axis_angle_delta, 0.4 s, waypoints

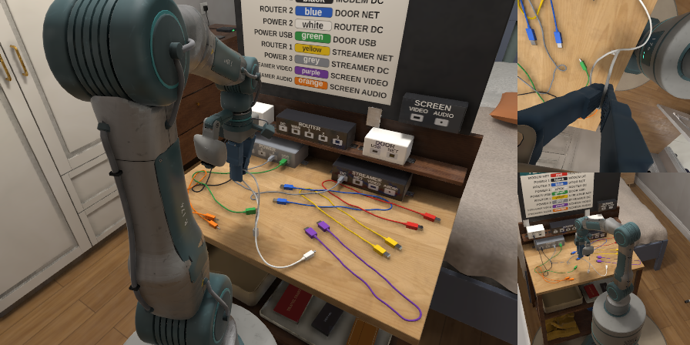R 377 86 176, -4 7 -100, -99 11 5, 0. Base. Camera -217 -268 645, 74 37 -56, 42 -91 -5

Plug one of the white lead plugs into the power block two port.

position: 2.5 8.5 -10.2; rotation: 0.15 0.98 -0.12 3.2; gripper: 0.0
base: 0.0 0.0 0.0
